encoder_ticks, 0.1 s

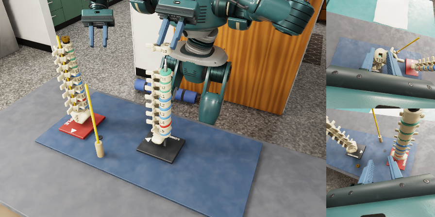R joints 111 78 -99 140 -106 56 39, 419 -203 307, 63 35 -69, 50 -87 1, 35. L joints 102 35 -74 116 -116 98 76, 497 108 401, 71 0 -70, 0 -100 0, 29. Torso joints 382. Base. Camera 1103 405 701, -70 -36 -61, -45 89 0
3313,2941,922,3637,845,2687,2491,35,3212,2446,1210,3371,731,3165,2908,29,382,0,0,2048

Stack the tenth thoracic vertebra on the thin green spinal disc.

3313,2941,922,3637,845,2687,2491,35,3199,2454,1202,3351,713,3142,2885,20,382,0,0,2048
